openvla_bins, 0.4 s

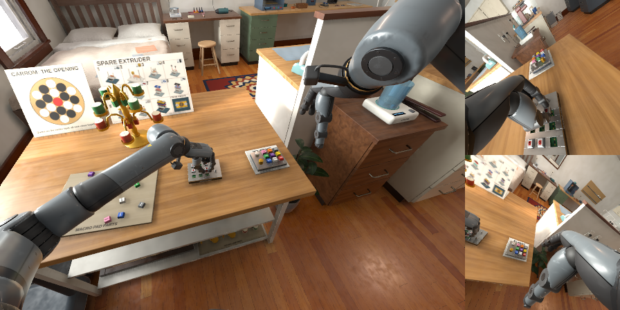R 183 -70 433, 0 70 72, 7 -72 69, 96, tips 17 -13 122, 29 106 124, 6 107 125, -18 107 121. L -100 53 725, 4 69 72, -87 39 -32, 1, tips 17 -33 123, 24 -58 125, 6 -44 72, -13 -40 64. Camera 1405, 0 -69 -72

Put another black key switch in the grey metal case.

128 128 128 128 128 128 255 128 128 128 128 128 128 128 128 128 128 128 128 129 132 134 128 127 129 0 128 128 128 128 128 128 128 128 128 128 128 128
